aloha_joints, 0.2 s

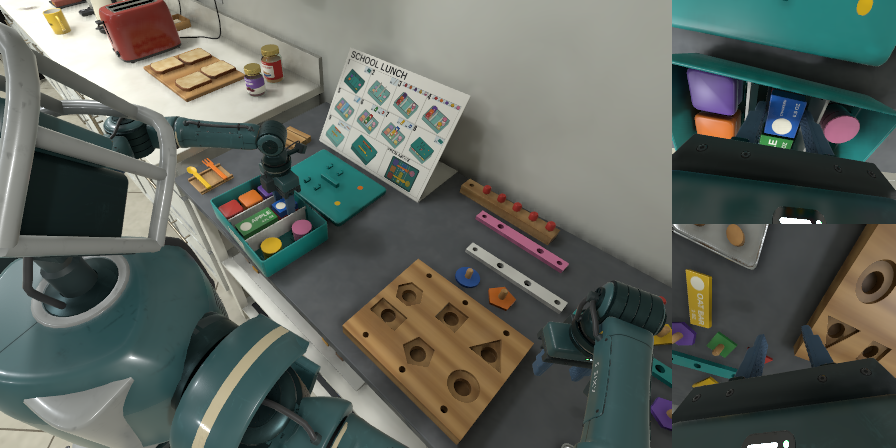R joints 97 89 -96 90 -89 91 159, 377 -552 89, 0 1 -100, -37 93 1, 49. L joints 90 30 -95 90 90 -85 -140, 495 122 52, 0 0 -100, -33 -94 0, 49. Torso joints 376. Base. Camera -7 -372 730, 56 37 -74, 52 -85 -3
[1.568, 0.531, -1.663, 1.572, 1.569, -1.480, -2.435, 0.44, 1.692, 1.551, -1.674, 1.568, -1.561, 1.584, 2.778, 0.45, 0.376, 0.000, 0.000, 0.000]

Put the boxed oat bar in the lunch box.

[1.568, 0.530, -1.663, 1.571, 1.569, -1.481, -2.435, 0.44, 1.651, 1.528, -1.666, 1.347, -1.564, 1.547, 2.798, 0.45, 0.376, 0.000, 0.000, 0.000]
